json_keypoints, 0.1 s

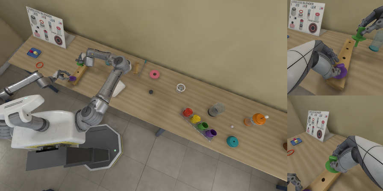R 702 -52 183, 6 63 -77, 100 -9 0, 7, tips 17 39 134, 24 63 135, 6 61 135, -11 47 60. L 603 77 106, 7 -62 -78, -99 -10 -1, 20, tips 16 -33 134, 25 -69 135, 7 -69 135, -11 -43 71. Base. Camera -154 -489 1365, 35 -7 -93, -14 -99 2
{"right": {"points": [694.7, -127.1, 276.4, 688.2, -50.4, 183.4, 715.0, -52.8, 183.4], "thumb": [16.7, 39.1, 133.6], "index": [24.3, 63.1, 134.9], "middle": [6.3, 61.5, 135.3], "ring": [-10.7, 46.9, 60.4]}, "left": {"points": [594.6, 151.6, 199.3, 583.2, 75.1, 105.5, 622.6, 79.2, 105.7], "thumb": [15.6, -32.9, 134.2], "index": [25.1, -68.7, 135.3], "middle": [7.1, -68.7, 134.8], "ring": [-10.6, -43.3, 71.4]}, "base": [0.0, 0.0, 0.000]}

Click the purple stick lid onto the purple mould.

{"right": {"points": [694.6, -127.5, 276.5, 691.5, -51.0, 183.6, 711.4, -52.8, 183.6], "thumb": [16.7, 67.2, 121.6], "index": [22.5, 49.0, 129.2], "middle": [5.5, 46.2, 127.3], "ring": [-10.6, 47.0, 60.4]}, "left": {"points": [595.7, 138.7, 183.4, 584.6, 62.2, 89.4, 624.1, 66.4, 89.8], "thumb": [15.6, -32.2, 134.3], "index": [25.0, -68.3, 135.3], "middle": [7.4, -68.7, 134.8], "ring": [-10.6, -43.4, 70.8]}, "base": [0.0, 0.2, 0.000]}
